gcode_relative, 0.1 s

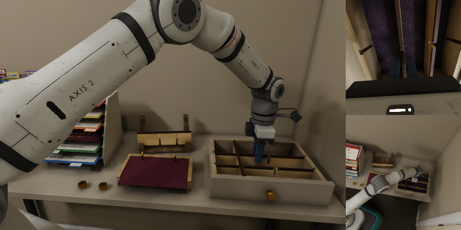R 614 -361 57, 0 0 -100, -96 -27 0, 16. Camera -34 -350 459, 85 36 -39, 38 -92 -2

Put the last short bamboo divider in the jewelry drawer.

G91 G1 X0.2 Y1.5 Z9.9
